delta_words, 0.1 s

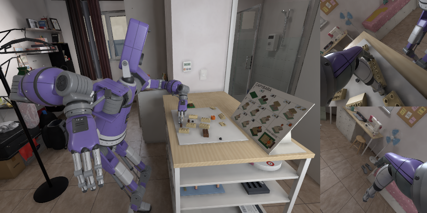R -183 288 319, 0 100 -1, 38 -1 -93, 96, tips 15 -12 123, 21 106 124, 4 106 125, -13 107 122. L 121 526 1033, 0 100 0, 17 0 99, 96, tips 15 13 123, 24 -101 126, 6 -97 125, -10 -41 66. Base. Camera 553, -2 38 93, 100 6 0

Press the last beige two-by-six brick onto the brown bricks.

Rt500500500 L right 0 close 20t501460503i499517503m500515499r500500498 B500500500
